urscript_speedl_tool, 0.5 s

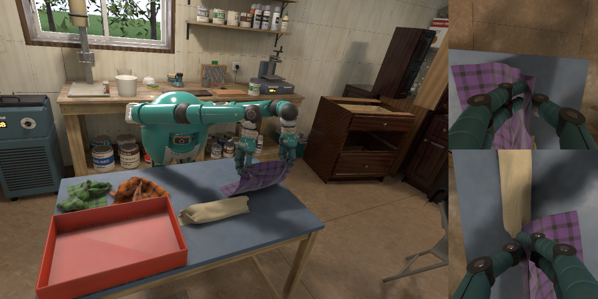R 130 528 848, -5 98 -20, -42 16 89, 0, tips 0 -2 145, 12 -1 145, -12 5 148. L 340 530 948, 17 98 -10, 42 -16 -90, 0, tips 0 8 146, 12 -4 147, -12 -4 148. Base. Camera 689, 5 46 89, 99 -11 0

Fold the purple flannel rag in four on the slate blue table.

speedl(in_tool([0.003, -0.004, -0.015, 0.02, 0.01, 0.00]), a=5) # right
rq_move(255) # right
set_thumb([0.000, 0.000, 0.000]) # right
set_index([0.000, 0.000, 0.000]) # right
set_middle([0.000, 0.000, 0.000]) # right
speedl(in_tool([0.002, 0.008, -0.015, -0.01, 0.00, 0.00]), a=5) # left
rq_move(255) # left
set_thumb([0.000, 0.000, 0.000]) # left
set_index([0.000, 0.000, 0.000]) # left
set_middle([0.000, 0.000, 0.000]) # left
set_base([0.000, 0.000, 0.000])
